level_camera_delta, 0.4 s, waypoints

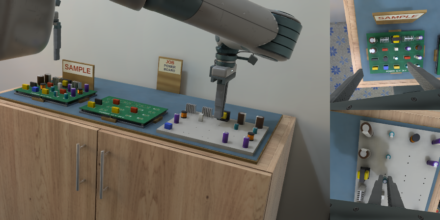R 212 384 1184, 0 100 0, -42 0 -91, 13. L -454 277 1424, 0 100 0, 94 0 -34, 128. Base. Camera 446, 2 31 95, 100 -8 0

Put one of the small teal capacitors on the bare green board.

R364468526500500500497 L500500500 B500500500
